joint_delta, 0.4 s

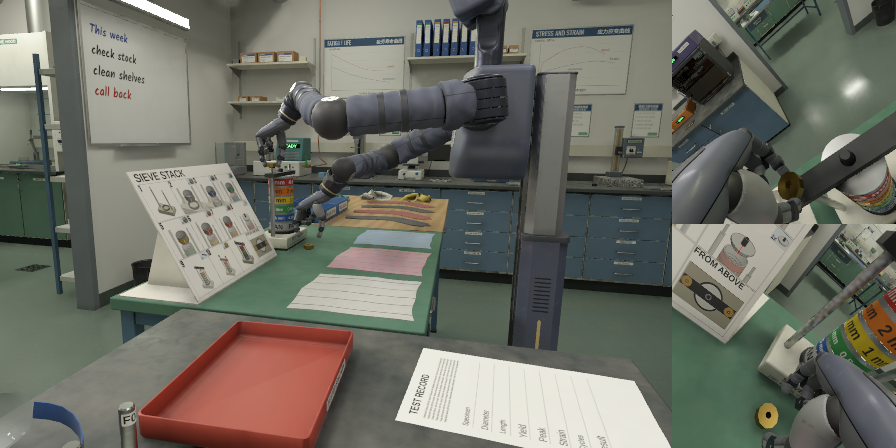R joints 63 20 -87 97 -153 80 -98, 542 -4 873, 0 0 -100, 100 0 0, 31, tips 15 15 124, 15 78 125, 6 44 75, -10 40 66, -21 39 59. L joints 82 15 -71 80 47 -87 59, 652 20 1085, 0 0 -100, -100 1 0, 15, tips 15 -27 124, 15 -67 125, 6 -46 63, -10 -43 56, -22 -42 51. Torso joints 740. Base. Camera 117 1311 1150, 25 -95 -18, -97 -25 1

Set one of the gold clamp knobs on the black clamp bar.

R498500499498498498501500t500500500i500500500m500500500r499500500l500500500 L500503490503502507507485t502485496i502515496m500500500r500500500l500500500 T502 B500500500
